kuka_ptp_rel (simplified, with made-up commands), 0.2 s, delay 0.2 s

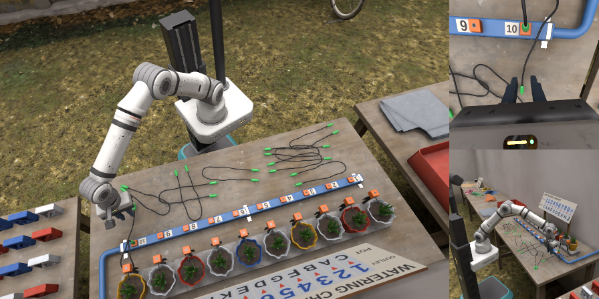R joints 63 39 79 4 60 -55, 357 -557 85, 7 0 -100, -17 -99 -1, 24. Torso joints 407. Base. Camera 802 -364 969, -45 26 -85, 56 83 -5

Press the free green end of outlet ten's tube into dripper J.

PTP_REL {A1 -1.60, A2 4.05, A3 -3.31, A4 -7.44, A5 8.72, A6 5.35}
